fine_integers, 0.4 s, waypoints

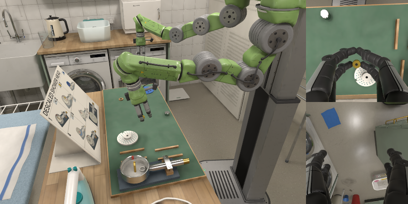R 580 -562 86, 0 0 -100, 0 100 0, 126, tips 18 -74 147, 18 74 147, -18 74 147, -18 -74 147. L 549 203 97, -25 -4 -97, -14 99 -1, 0, tips 18 5 146, 18 -8 146, -18 -16 146, -18 15 146. Base. Camera 524 994 653, -1 -85 -53, -100 3 -2
58031,-56239,8588,0,-31396,-35,12610,1842,-7384,14667,1842,7365,14673,-1842,7365,14673,-1842,-7365,14673,54884,20323,9738,2053,-28750,374,0,1842,456,14574,1842,-832,14580,-1842,-1631,14628,-1842,1484,14642,0,0,0

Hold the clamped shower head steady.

58018,-56225,8603,-1,-31404,-29,12610,1842,-7381,14668,1842,7362,14675,-1842,7362,14675,-1842,-7362,14675,55125,35239,11195,2779,-28738,336,0,1842,202,14445,1842,-529,14477,-1842,-1111,14462,-1842,1014,14501,19,0,0
